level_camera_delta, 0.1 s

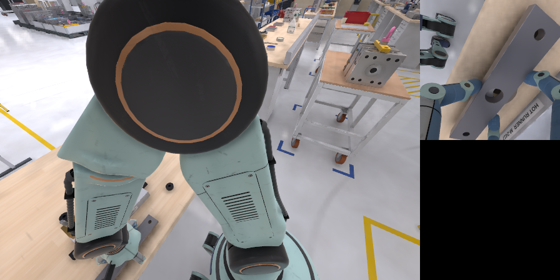R -244 586 117, -13 99 7, -86 -15 49, 69, tips 0 -21 143, 42 33 147, -43 32 147. Base. Head -66 45. Camera 1467, 0 70 71, 100 0 0

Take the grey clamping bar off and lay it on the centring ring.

R500500500500500500488t500504498i501499500m499499500 B500500500
